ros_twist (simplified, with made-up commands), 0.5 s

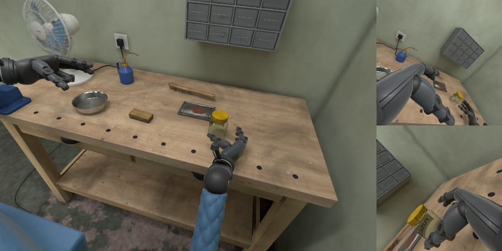R 639 -319 69, 86 49 -18, 50 -87 1, 94, tips 17 -9 123, 29 101 125, 6 102 125, -17 102 121. L 494 111 284, 13 -94 -30, -99 -15 2, 96, tips 17 13 122, 29 -106 124, 6 -107 125, -13 -40 67. Camera 91 -314 544, 74 18 -64, 28 -96 5

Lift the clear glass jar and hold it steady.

right_twist: {linear: {x: 0.103, y: 0.059, z: -0.017}, angular: {x: 0.00, y: 0.00, z: 0.00}}
right_gripper: {position: 0.080}
right_thumb: {thumb_x: 0.000, thumb_y: 0.016, thumb_z: 0.002}
right_index: {index_x: -0.001, index_y: -0.009, index_z: 0.000}
right_middle: {middle_x: 0.000, middle_y: -0.010, middle_z: 0.000}
right_ring: {ring_x: 0.001, ring_y: -0.012, ring_z: 0.000}
left_twist: {linear: {x: 0.000, y: 0.000, z: 0.000}, angular: {x: 0.00, y: 0.00, z: 0.00}}
left_gripper: {position: 0.096}
left_thumb: {thumb_x: 0.000, thumb_y: 0.000, thumb_z: 0.000}
left_index: {index_x: 0.000, index_y: 0.000, index_z: 0.000}
left_middle: {middle_x: 0.000, middle_y: 0.000, middle_z: 0.000}
left_ring: {ring_x: 0.000, ring_y: 0.000, ring_z: 0.000}
